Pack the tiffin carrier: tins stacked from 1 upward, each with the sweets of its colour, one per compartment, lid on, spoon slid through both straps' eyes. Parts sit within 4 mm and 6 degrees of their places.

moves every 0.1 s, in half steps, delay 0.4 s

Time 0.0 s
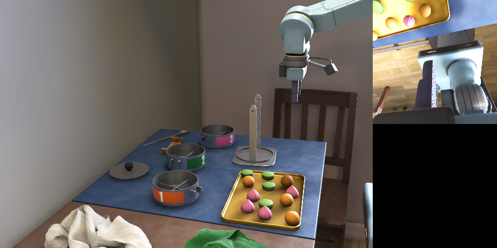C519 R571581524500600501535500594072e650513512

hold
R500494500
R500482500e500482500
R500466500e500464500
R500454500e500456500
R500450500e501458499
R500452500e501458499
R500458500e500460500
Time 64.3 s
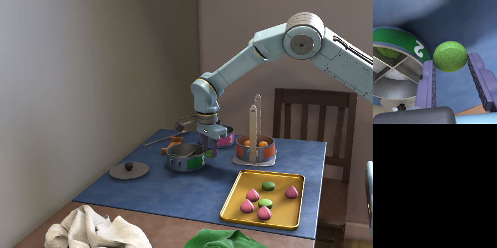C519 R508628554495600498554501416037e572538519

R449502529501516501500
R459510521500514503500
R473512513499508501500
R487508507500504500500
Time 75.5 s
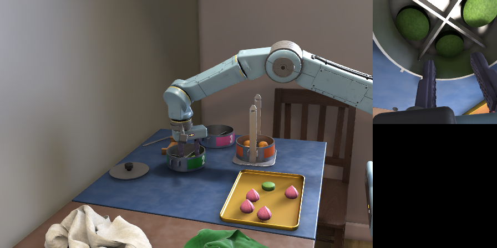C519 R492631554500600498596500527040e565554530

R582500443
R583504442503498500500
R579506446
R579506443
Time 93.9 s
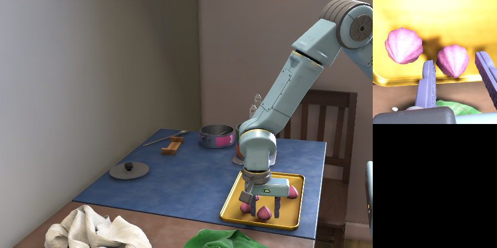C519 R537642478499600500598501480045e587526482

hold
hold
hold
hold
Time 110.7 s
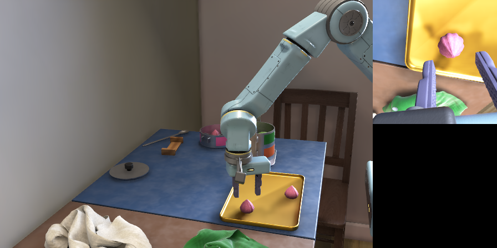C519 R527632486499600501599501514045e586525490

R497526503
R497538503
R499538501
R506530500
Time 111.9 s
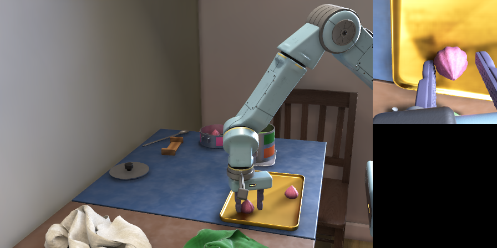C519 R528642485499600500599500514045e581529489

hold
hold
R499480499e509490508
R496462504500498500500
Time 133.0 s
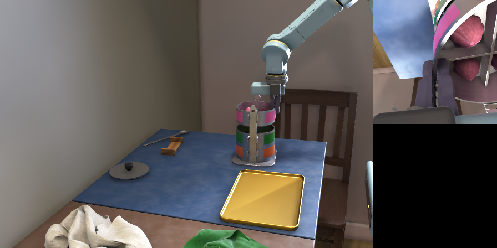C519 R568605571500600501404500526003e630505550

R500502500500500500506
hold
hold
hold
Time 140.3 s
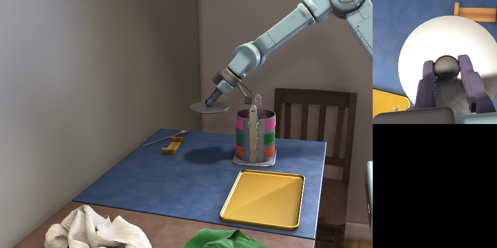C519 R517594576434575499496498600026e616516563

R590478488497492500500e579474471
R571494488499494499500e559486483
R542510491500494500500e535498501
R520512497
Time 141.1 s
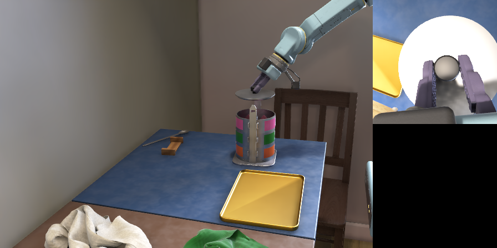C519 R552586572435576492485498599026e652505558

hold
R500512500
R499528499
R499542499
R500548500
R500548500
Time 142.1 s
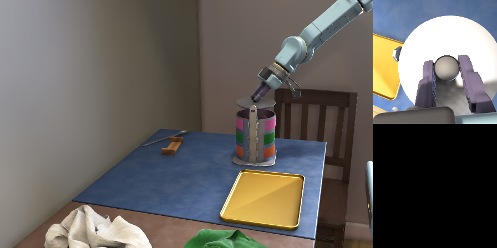C519 R552594572435575491485498599026e650508564

R500508500500500500510
R500504500500500500509
hold
hold
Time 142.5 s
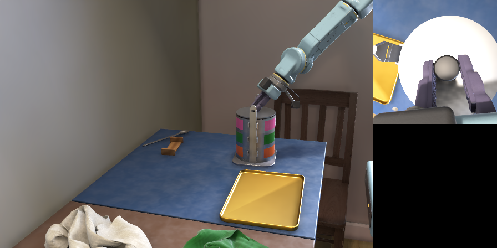C519 R552602572435575491485498599026e647512569

hold
hold
R501490499
R500478497
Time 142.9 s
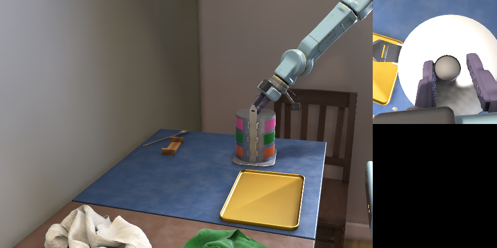C519 R552603572435575491485499599035e647512570

R500464497
R497460500501498499500
R480466517510490496500
R461482537517480491465
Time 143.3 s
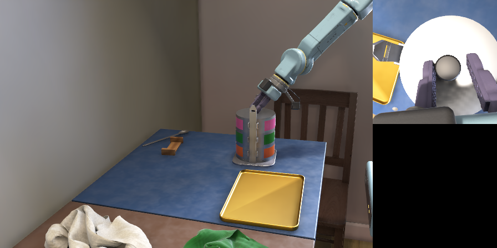C519 R552602572435575491485498599035e647512570

R449500548520474491500
R449512551523472491500
R447522554524474493500
R445524555525474494500
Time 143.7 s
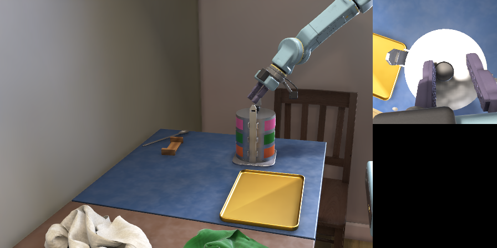C519 R549594574437577492480494598035e648508564

R447526557525474497500
R447528554525476497500
R445528553525476500500
R442530555527476501500
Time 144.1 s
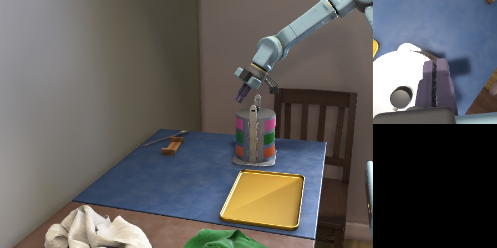C519 R538597586444582493459480589000e635513569

R444532557525478503500
R441534557527476504500
R442536558527476507500
R441536560527476510500
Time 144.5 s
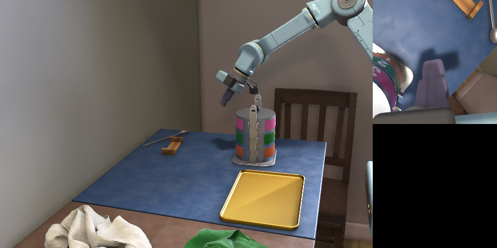C519 R525603598446584499443465574000e623523575

R440538558526478511500
R437540558524478513500
R438540557524478515500
R435544560524476518500
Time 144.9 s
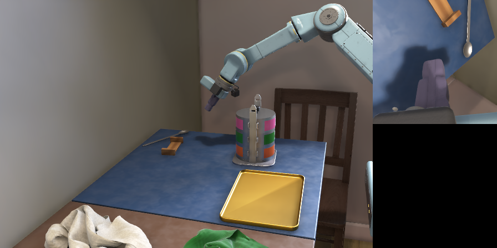C519 R513611611443582505432450554000e613535582

R437546558523478520500
R440550556519480521500
R447550548516480521500
R455550543514484520500
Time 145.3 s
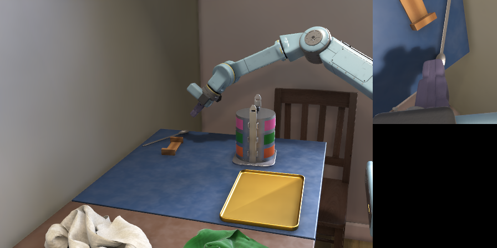C519 R501619622436577509430437533000e604553589

R472544531511488517500
R485534516507492513500
R494516509
R496508501500498503500
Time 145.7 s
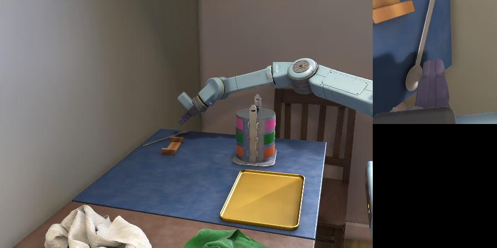C519 R486631635424564508436424510000e597580593

R500498500
hold
R500500500
R500508500
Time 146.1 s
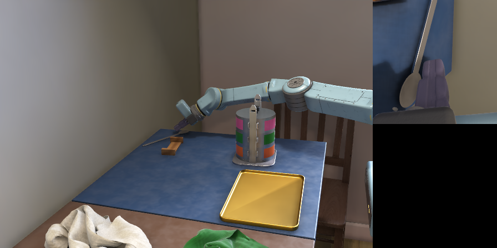C519 R483637638419559506441419503000e592595591

R501518501500502500500
R501518501
R500514500
R507508501500504497500
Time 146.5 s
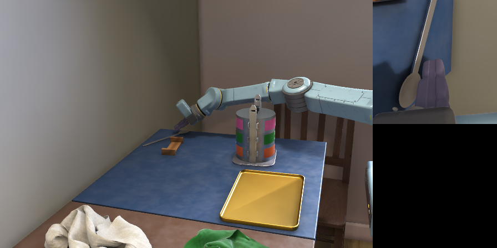C519 R483637638419558506442419503000e592595591

R516504501500512492500
R527504501498518484500
R535504501496522479500
R535504504496522482500
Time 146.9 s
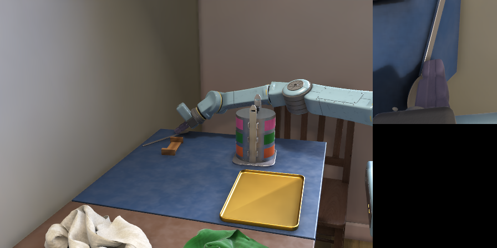C519 R484640638419558507442419503000e592597591

R528504503496518484500
R517504503499510490500
hold
hold
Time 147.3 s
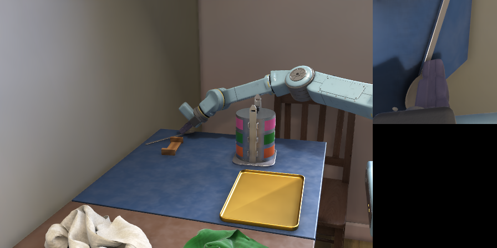C519 R490641639428568517434426514000e595586593

R508504494497506494500
R521504490494512486500
R534506486491518480500
R542506483491522477500
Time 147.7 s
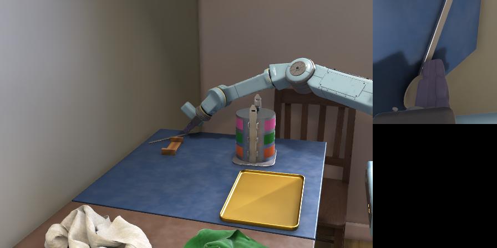C519 R493641639433571521431430519000e595579592

R549506481489524475500
R548506483487526476500
R549506484487526476500
R547506481486524477500
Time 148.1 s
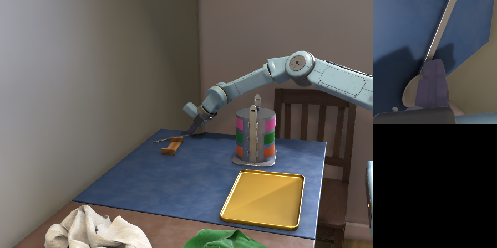C519 R497641638441577523427437527000e594572589

R539506483486520480500
R530506487490516485500
R516506493494508492500
R504504496
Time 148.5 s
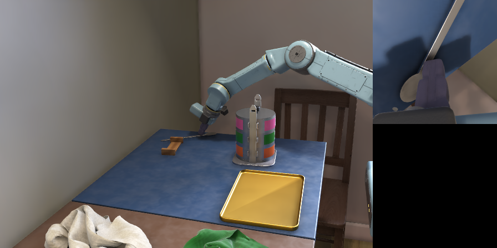C519 R510641634463589525425455549000e592562584

hold
hold
R499488499
R500474500499502499500
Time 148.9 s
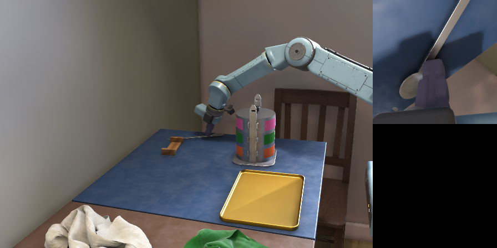C519 R515642632473594523427465559000e591559582

R500476497494514497500
R500490494490524496517
R500500494487528496500
R504500496484528496500
R504502496484528496500
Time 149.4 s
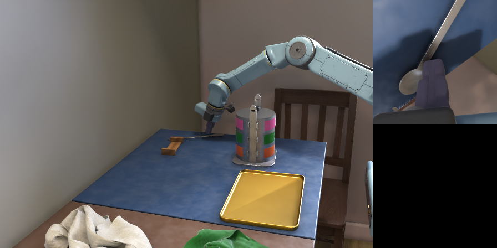C519 R516639632474594523427465559000e592557581

R503502494484530496500
R501502493486530497500
R503502494486530500500
R503504494486530500500
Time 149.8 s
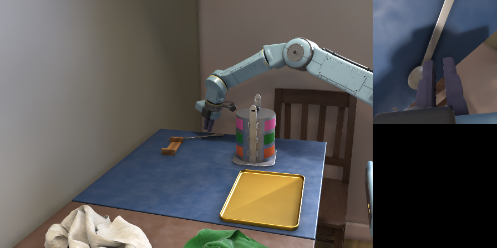C519 R516638631480596519438472574010e589559580

R503502497486528500500
R501502496484530502500
R503502497484530502500
R501502496487526501500
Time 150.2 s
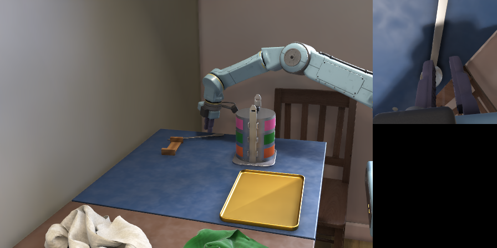C519 R517638630486598511459484590017e587563580

R501502496490520501500
R501500499494512503500
hold
hold
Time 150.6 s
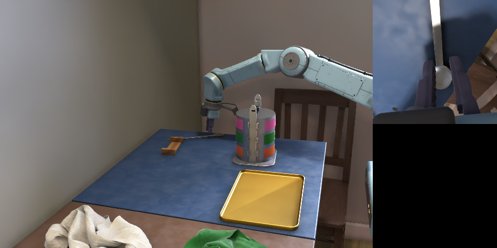C519 R517639629486599503481495598017e587566580

R499500499
hold
hold
R500516500
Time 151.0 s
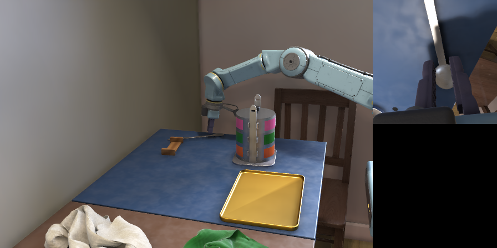C519 R518639628485599500491499600017e587566581

R500530500
R500526503
R500512506
hold
hold
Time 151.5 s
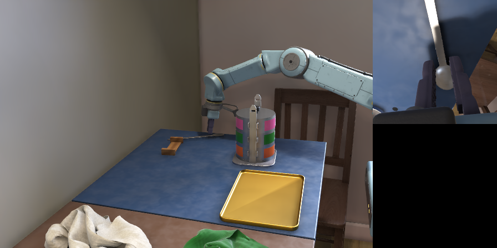C519 R517639628485599500491499600017e587566581

hold
R500500500500500500483
hold
hold
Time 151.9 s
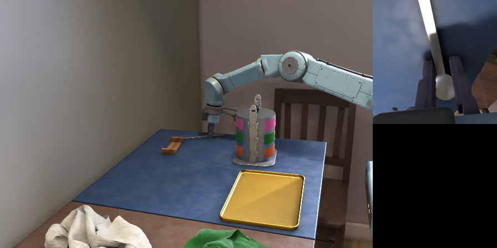C519 R517644629485599499491499600017e587569582

hold
hold
hold
R500496500
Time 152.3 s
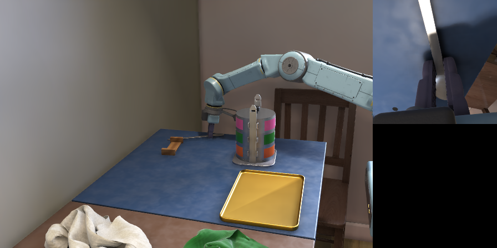C519 R517644629485599500491499600009e587569582

R500488500
R499476501
R499462501
R511454503500492500500
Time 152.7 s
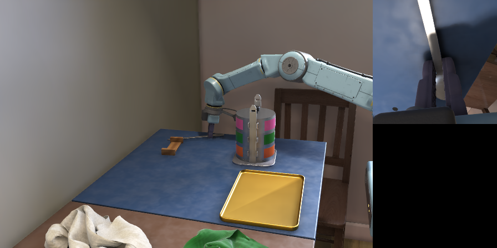C519 R517644629485599500491499600009e587569582

R533452507500476500500
R548452511500466500500
R554454511499464501500
R555454510499462501500
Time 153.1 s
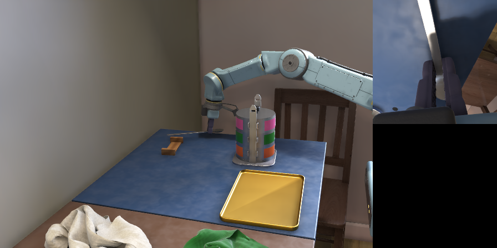C519 R517638629485599499490499599009e587567581

R557456511500462500500
R555458510500464500500
R557458511499464501500
R558460512499464501500
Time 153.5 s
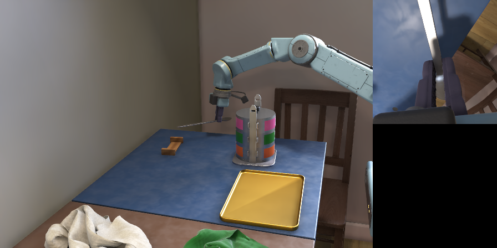C519 R526629631486599496469499595009e595557584

R557460511500464500500
R558458510500464500500
R557458508499464499500
R558460510499464499500
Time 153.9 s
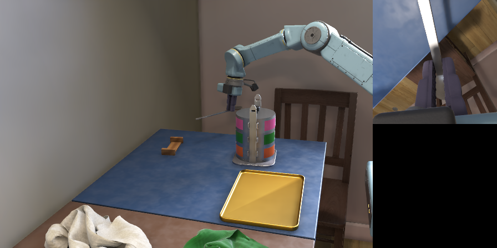C519 R541618634487599491440499580009e605548586

R558460510499462501500
R559460508499462501500
R559462505499464499500
R552468501499468499500
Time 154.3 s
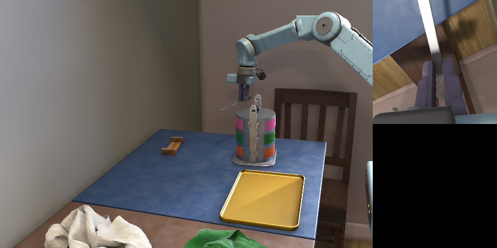C519 R552610635490599489423500563009e614541587

R538478496499476501500
R524488493500484500500
R511494497
hold
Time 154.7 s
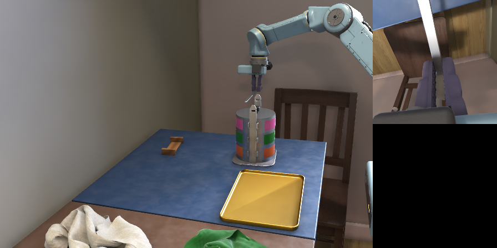C519 R565602637494599486408500538009e623535587

hold
hold
R496500490
R493500482
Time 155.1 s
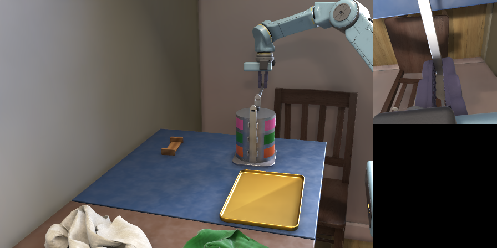C519 R571598636496599485403500526009e627531586

R493498476e508490494
R494500472
R491500463499500501500
R484498451
R483498441
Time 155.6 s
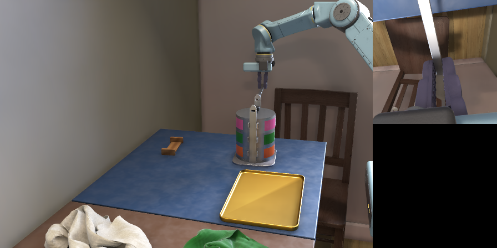C519 R570599634496599485404500526009e627531585

R483500438
R481502436
R481500436
R480498435
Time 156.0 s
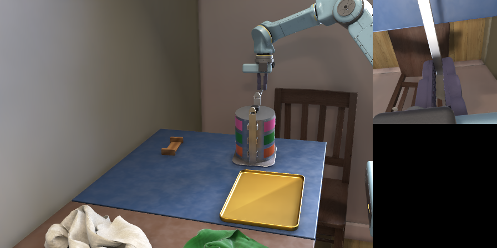C519 R569599628496599485404500527009e629527582

R481496436
R484498445
R488498458
R493500473
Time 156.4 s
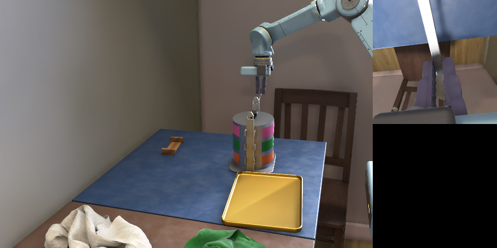C519 R565599614496599485404500527009e629522576

hold
hold
hold
hold
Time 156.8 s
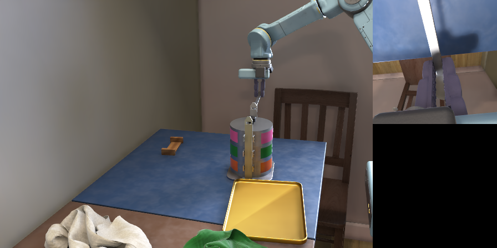C519 R562599604496599485404500527009e628518571

hold
hold
hold
hold
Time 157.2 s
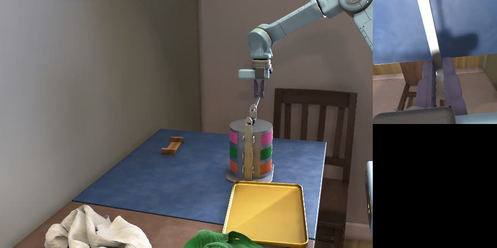C519 R561599602496599485404500526009e628518571

hold
hold
hold
hold
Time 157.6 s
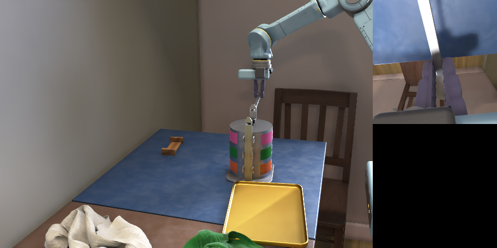C519 R561599602496599485404500526009e628518571

hold
hold
hold
hold
